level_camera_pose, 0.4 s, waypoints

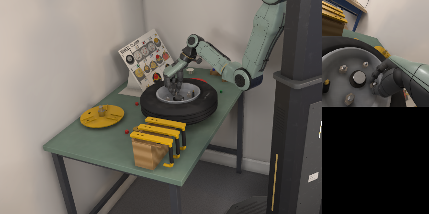R 5 801 1649, 0 100 0, -98 0 -18, 0, tips 10 42 150, 32 67 150, 8 54 84, -13 50 74. Base. Camera 1647, -4 47 88, 100 8 0
R501700662500600500402500482000t500500500i500500500m500500500r500500500 B500500500

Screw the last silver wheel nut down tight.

Rt513509496i492495497
